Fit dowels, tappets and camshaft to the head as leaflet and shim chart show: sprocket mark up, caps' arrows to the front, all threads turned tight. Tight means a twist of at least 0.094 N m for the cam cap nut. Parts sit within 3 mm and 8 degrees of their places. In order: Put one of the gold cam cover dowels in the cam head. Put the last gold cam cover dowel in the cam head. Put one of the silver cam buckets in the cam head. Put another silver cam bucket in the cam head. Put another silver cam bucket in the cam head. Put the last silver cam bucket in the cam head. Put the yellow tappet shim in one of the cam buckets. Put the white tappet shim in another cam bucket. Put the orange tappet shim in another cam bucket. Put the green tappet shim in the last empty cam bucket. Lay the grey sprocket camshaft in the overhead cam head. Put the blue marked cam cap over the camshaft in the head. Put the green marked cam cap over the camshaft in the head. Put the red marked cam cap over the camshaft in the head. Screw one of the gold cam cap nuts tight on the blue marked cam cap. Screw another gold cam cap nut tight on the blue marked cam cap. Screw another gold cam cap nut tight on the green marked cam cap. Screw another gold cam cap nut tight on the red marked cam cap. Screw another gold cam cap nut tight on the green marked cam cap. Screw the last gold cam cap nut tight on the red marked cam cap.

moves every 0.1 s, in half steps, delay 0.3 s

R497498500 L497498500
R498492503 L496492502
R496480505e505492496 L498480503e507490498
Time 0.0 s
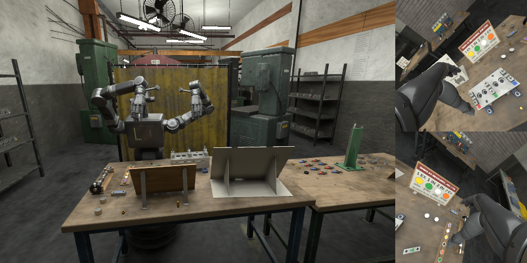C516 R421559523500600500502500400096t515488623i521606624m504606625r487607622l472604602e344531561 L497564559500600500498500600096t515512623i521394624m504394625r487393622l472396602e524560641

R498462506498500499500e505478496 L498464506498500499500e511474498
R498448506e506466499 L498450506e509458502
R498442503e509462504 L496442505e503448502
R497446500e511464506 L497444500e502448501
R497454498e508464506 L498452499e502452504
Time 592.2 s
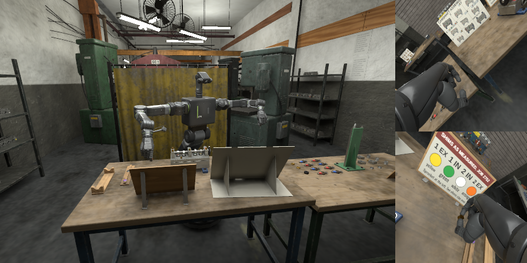C516 R437619512499600499523500403003t518534606i519557608m507545563r490543556l478541550e394562606 L640604643499600494513506599012t517472607i518434608m506457574r490460566l478461560e632565745

R597480581501464498500
R597488583503462500500
R597492583503462500500
R596496582501464498500
R594502581501464498500
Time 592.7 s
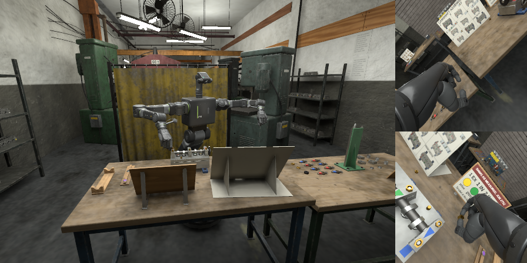C516 R461613533499600499552499414003t518534606i519557608m507545563r490543556l478541550e393561609 L640604643499600494513506599012t517472607i518434608m506457574r490460566l478461560e632565745

R584506571501468498500
R570514560503472500500
R544520538503482500500
R521524518
R506516505501498498500
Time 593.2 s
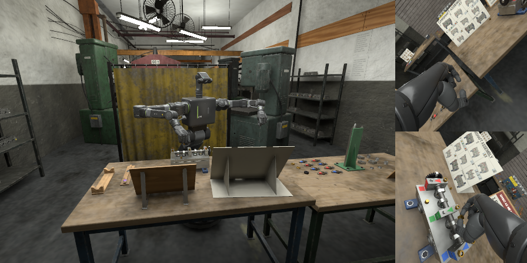C516 R484613553500600499575500434003t518534606i519557608m507545563r490543556l478541550e396563603 L640604643499600494513506599012t517472607i518434608m506457574r490460566l478461560e632565745

hold
R500500497
hold
hold
hold
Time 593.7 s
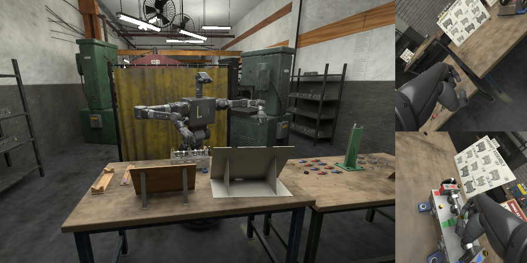C516 R488617557500600500579500439003t518534606i519557608m507545563r490543556l478541550e397563602 L640604643499600494513506599012t517472607i518434608m506457574r490460566l478461560e632565745

hold
R498500499
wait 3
R500500497
R501502496
R501504496
R500506497
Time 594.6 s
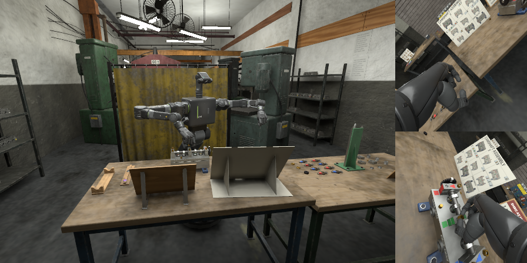C516 R488617557500600500579500439003t518534606i519557608m507545563r490543556l478541550e397563602 L640604643499600494513506599012t517472607i518434608m506457574r490460566l478461560e632565745

R498506499
R500504500
R500504500
R501504498
R501506498
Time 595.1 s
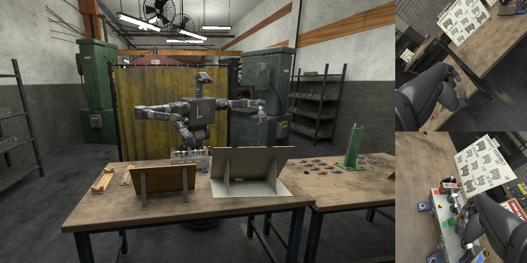C516 R488618556500600500579500439003t518534606i519557608m507545563r490543556l478541550e397563602 L640604643499600494513506599012t517472607i518434608m506457574r490460566l478461560e632565745

R500506500
hold
R501500498
hold
hold
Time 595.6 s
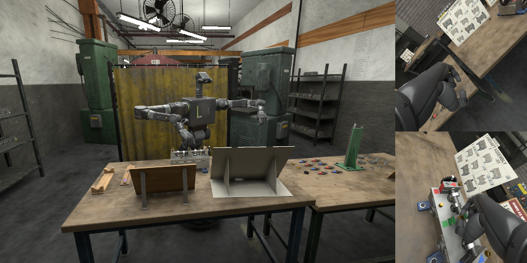C516 R488619556500600500579500439003t518533606i519557608m507545563r490543556l478541550e397563602 L640604643499600494513506599012t517472607i518434608m506457574r490460566l478461560e632565745

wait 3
Rt501507497
Rt500501499i500501499m500500502r500500501l500500501
Rt500498500i500505500r500499502l500499502
Rt498498500i502504500m500500503r500499503
Rt495499500i506502501l501499502
Rt491501500i508498500m500500502r500500502
Rt491502500i507497500m500500502l501500502
Rt495503499i503496499r500500501
Rt501506499i499494499r500500501
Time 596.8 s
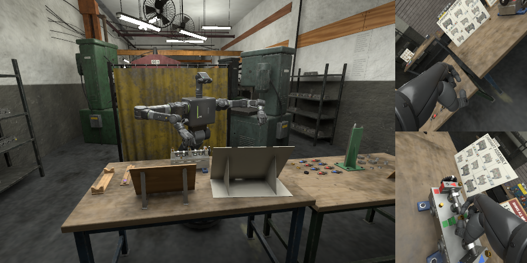C516 R488620556500600500579500439007t514532607i523561608m507545566r490542559l478540553e397563602 L640604643499600494513506599012t517472607i518434608m506457574r490460566l478461560e632565745

Rt505509498i495491497m500500501
Rt506509498i495491497
Rt507506498i496494497
Rr500500501l500500501
Rt507506497m500500501
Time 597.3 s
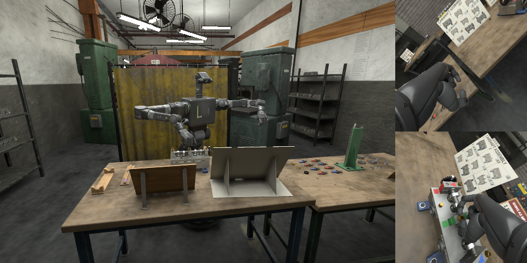C516 R488619556500600500579500439000t509536607i526555608m507545568r490542560l479540555e397563602 L640604643499600494513506599012t517472607i518434608m506457574r490460566l478461560e632565745

R502500501t507507496i496494496
Rt508507496
hold
Rt507508496i498493496
hold
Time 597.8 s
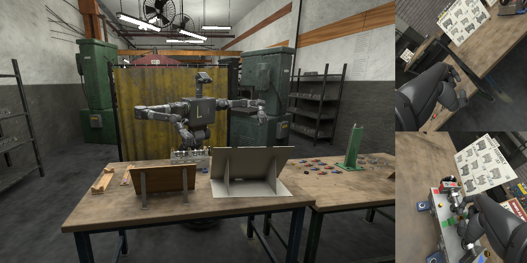C516 R488619556500600500579500438002t512534607i522556609m507545569r490542561l478540555e397563602 L640604643499600494513506599012t517472607i518434608m506457574r490460566l478461560e632565745

hold
Rt502500499i500503499
Rt501498499i499505499
Rt500498499i500505500
Rt496499499i504502500
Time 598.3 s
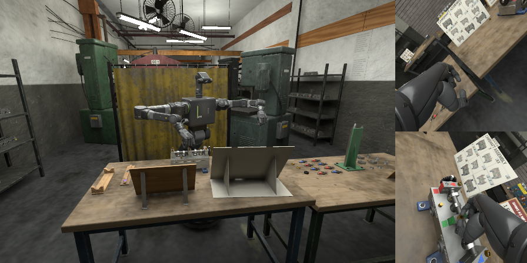C516 R487619556500600500579500438003t518533607i518557609m507545569r490542561l478540555e397563602 L640604643499600494513506599012t517472607i518434608m506457574r490460566l478461560e632565745

Rt492501500i508499500
Rt489502500i509497500
Rt492503500i505496500
Rt498505499i501494499
Rt504508498i496492497
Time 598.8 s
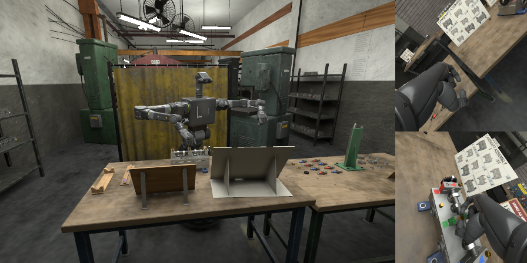C516 R488619556500600500579500439007t513532607i524561608m507545569r490542561l478540555e397563602 L640604643499600494513507599012t517472607i518434608m506457574r490460566l478461560e632565745

Rt506509498i495491497
Rt507507498
Ri496494497
Rt507506497
Rt507507496
